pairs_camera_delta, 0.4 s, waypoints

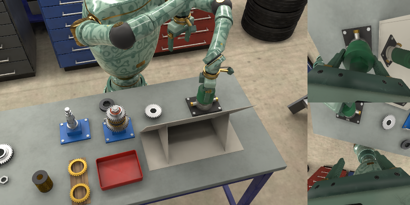R 111 -261 1282, -1 63 78, -75 51 -42, 90. L 243 -45 1342, -1 62 78, -12 78 -62, 77. Base. Camera 1105, 1 -63 -78

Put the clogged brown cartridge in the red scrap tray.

R: position x=+0 y=+0 z=+0 | L: position x=+0 y=-1 z=-2 rotation rx=+0.1 ry=-11.6 rz=-14.3 grip=-10 | base forward=+0 left=+0 turn_left=+0.0
